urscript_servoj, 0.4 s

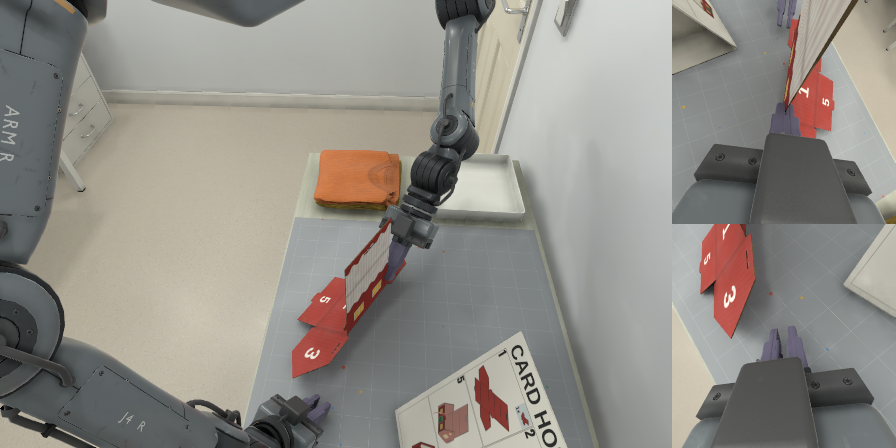R joints 23 51 -92 66 -15 32 10, 248 -277 34, 2 72 -69, 100 -3 0, 13. L joints 18 35 -79 92 -25 -9 15, 232 -18 116, -2 -72 -69, -100 2 0, 1. Torso joints 653. Base. Camera 452 -460 781, -41 54 -73, 82 57 -4
servoj([0.4095, 0.8854, -1.6137, 1.1471, -0.2582, 0.5624, 0.1756]) # right
rq_move(221) # right
servoj([0.3055, 0.6060, -1.3749, 1.6108, -0.4278, -0.1655, 0.2570]) # left
rq_move(254) # left
set_torso([0.653])
set_base([0.000, 0.000, 0.0000])

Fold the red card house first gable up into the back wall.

servoj([0.3984, 0.8474, -1.5959, 1.1957, -0.2557, 0.4747, 0.1930]) # right
servoj([0.3085, 0.5968, -1.3748, 1.5964, -0.4289, -0.1616, 0.2547]) # left
rq_move(255) # left
set_base([0.000, 0.000, 0.0003])
